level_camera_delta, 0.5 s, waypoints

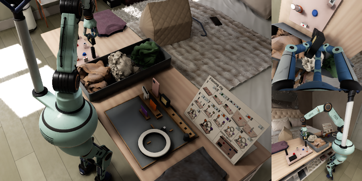R -319 1070 1501, 0 100 0, 82 0 57, 12, tips 0 -22 147, 6 8 142, -6 8 142. Base. Camera 2098, 0 74 67, 100 1 0

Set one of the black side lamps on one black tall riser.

R500509500501500501488t500517492i492491494m509489492 B500500500
